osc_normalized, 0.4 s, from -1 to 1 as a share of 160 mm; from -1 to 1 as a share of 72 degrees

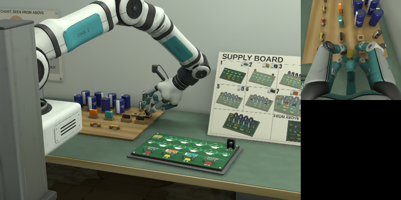R 690 -99 61, 6 72 -70, 54 -61 -58, 26, tips 0 -31 146, 30 -10 147, 7 10 146, 13 -17 94, -11 -4 147. Base. Camera -863 -684 607, 89 34 -30, 35 -94 -1

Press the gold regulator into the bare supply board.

[0.000, 0.000, 0.051, 0.000, 0.000, 0.000, 0.68, 0.000, 0.000, 0.000, 0.000, 0.000, 0.000, -0.007, -0.005, 0.000, 0.000, 0.000, 0.000, 0.000, 0.000, 0.000, 0.000, 0.000, 0.000]
